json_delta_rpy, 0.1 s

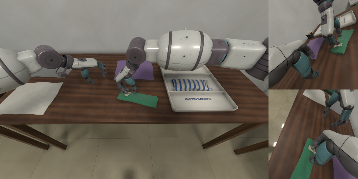R 628 27 861, -10 -32 -94, 35 87 -34, 30, tips 21 33 153, 30 83 155, 6 83 154. L 703 223 897, 13 -16 -98, -63 75 -21, 60, tips 21 -18 153, 30 -98 154, 5 -98 155. Base. Head 0 49. Camera 233 0 1322, 66 0 -75, 0 -100 0

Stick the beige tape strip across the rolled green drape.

{"right": {"position": {"x": -1.7, "y": 0.8, "z": -1.8}, "rotation": {"roll": 0.3, "pitch": 0.9, "yaw": -0.8}}}
